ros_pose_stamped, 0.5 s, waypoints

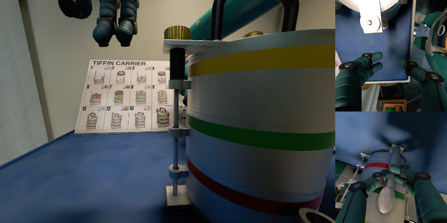R 447 14 91, -53 -25 -81, 66 -72 -21, 3, tips 0 -11 146, 12 5 145, -12 12 147. L 280 112 213, 1 0 -100, -97 -25 -1, 32, tips 0 25 145, 12 -24 147, -12 -24 147. Base. Head 16 11. Camera 190 26 153, 94 28 -18, 28 -96 0
right_pose: {position: {x: 0.4468, y: 0.0139, z: 0.0907}, orientation: {x: 0.875, y: 0.372, z: -0.309, w: 0.013}}
right_gripper: {position: 0.0029}
right_thumb: {thumb_x: 0.0000, thumb_y: -0.0114, thumb_z: 0.1461}
right_index: {index_x: 0.0115, index_y: 0.0051, index_z: 0.1451}
right_middle: {middle_x: -0.0115, middle_y: 0.0121, middle_z: 0.1474}
left_pose: {position: {x: 0.2805, y: 0.1120, z: 0.2128}, orientation: {x: -0.791, y: 0.611, z: -0.003, w: 0.005}}
left_gripper: {position: 0.0319}
left_thumb: {thumb_x: 0.0000, thumb_y: 0.0249, thumb_z: 0.1451}
left_index: {index_x: 0.0115, index_y: -0.0241, index_z: 0.1466}
left_middle: {middle_x: -0.0115, middle_y: -0.0240, middle_z: 0.1467}
base: {forward: 0.0000, left: 0.0000, turn_left: 0.000}
head: {pan: 0.287, tilt: 0.184}

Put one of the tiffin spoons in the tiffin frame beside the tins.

right_pose: {position: {x: 0.4469, y: 0.0139, z: 0.0902}, orientation: {x: 0.875, y: 0.372, z: -0.309, w: 0.013}}
right_gripper: {position: 0.0191}
right_thumb: {thumb_x: 0.0000, thumb_y: -0.0190, thumb_z: 0.1460}
right_index: {index_x: 0.0115, index_y: 0.0160, index_z: 0.1460}
right_middle: {middle_x: -0.0115, middle_y: 0.0176, middle_z: 0.1463}
left_pose: {position: {x: 0.2805, y: 0.1121, z: 0.2125}, orientation: {x: -0.791, y: 0.611, z: -0.003, w: 0.005}}
left_gripper: {position: 0.0320}
left_thumb: {thumb_x: 0.0000, thumb_y: 0.0250, thumb_z: 0.1451}
left_index: {index_x: 0.0115, index_y: -0.0246, index_z: 0.1465}
left_middle: {middle_x: -0.0115, middle_y: -0.0239, middle_z: 0.1468}
